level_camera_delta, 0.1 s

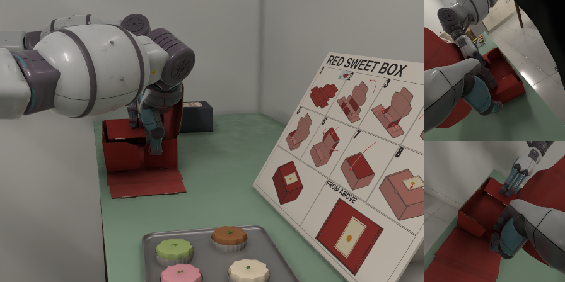R -128 282 971, 0 100 0, -19 0 98, 0, tips 24 45 133, 28 64 135, 9 56 79. L -201 245 1173, 0 100 -3, -24 3 97, 45, tips 22 -25 153, 30 -91 155, 6 -92 154. Base. Camera 318, 0 25 97, 100 0 0

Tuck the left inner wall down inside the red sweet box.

R500502500500500500500t501509496i502491495m500500500 L498517495513498504492t500495499i500504499m500502499 B500500500
